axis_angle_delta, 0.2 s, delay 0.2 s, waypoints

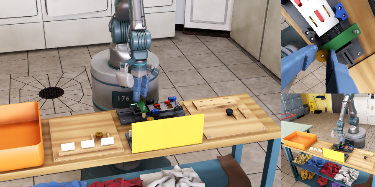R 421 22 866, 4 -5 -100, 72 -69 6, 25. Base. Camera 1927 -116 1725, -87 9 -48, 10 99 0

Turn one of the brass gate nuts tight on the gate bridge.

position: -0.2 -0.2 0.0; rotation: 0.00 0.00 -1.00 16.5; gripper: 0.0
base: 0.0 0.1 0.0
